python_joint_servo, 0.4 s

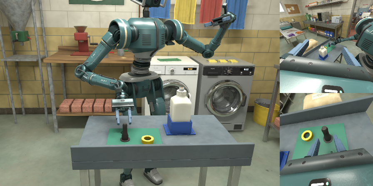R joints -15 43 -10 114 -8 -54 -118, 444 -399 82, 74 -32 -60, -39 -92 0, 46. L joints 27 56 22 112 -47 83 -47, 360 272 540, 22 -96 -14, -94 -17 -29, 110. Torso joints 467. Base. Camera 1321 -881 567, -79 52 -32, 54 84 1
right.servo_j([-0.259, 0.755, -0.170, 1.986, -0.137, -0.947, -2.052])
right.gripper.move(0.046)
left.servo_j([0.474, 0.983, 0.383, 1.952, -0.812, 1.457, -0.821])
left.gripper.move(0.110)
torso.move(0.467)
base.move(0.000, 0.000, 0.000)

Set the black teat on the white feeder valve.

right.servo_j([-0.242, 0.751, -0.177, 1.970, -0.135, -0.947, -2.055])
